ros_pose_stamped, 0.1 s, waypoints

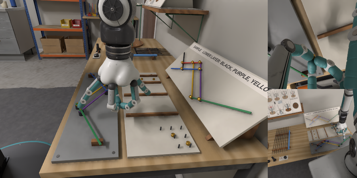R 507 -232 52, 0 -1 -100, 5 -100 1, 5, tips 0 -10 132, 106 -35 135, 7 9 132, -7 8 133, -102 -33 138. Camera 425 -589 320, 29 82 -49, 95 -31 4
pose: {position: {x: 0.5074, y: -0.2321, z: 0.0516}, orientation: {x: 1.000, y: 0.027, z: 0.002, w: 0.003}}
gripper: {position: 0.0054}
thumb: {thumb_x: 0.0000, thumb_y: -0.0104, thumb_z: 0.1321}
index: {index_x: 0.1061, index_y: -0.0348, index_z: 0.1352}
middle: {middle_x: 0.0072, middle_y: 0.0086, middle_z: 0.1323}
ring: {ring_x: -0.0066, ring_y: 0.0082, ring_z: 0.1325}
little: {little_x: -0.1020, little_y: -0.0331, little_z: 0.1379}

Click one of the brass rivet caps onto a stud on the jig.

pose: {position: {x: 0.4158, y: -0.1851, z: 0.0495}, orientation: {x: 0.977, y: -0.215, z: 0.001, w: 0.000}}
gripper: {position: 0.0021}
thumb: {thumb_x: 0.0000, thumb_y: -0.0094, thumb_z: 0.1318}
index: {index_x: 0.1060, index_y: -0.0349, index_z: 0.1354}
middle: {middle_x: 0.0051, middle_y: 0.0072, middle_z: 0.1306}
ring: {ring_x: -0.0048, ring_y: 0.0069, ring_z: 0.1309}
little: {little_x: -0.1013, little_y: -0.0329, little_z: 0.1386}
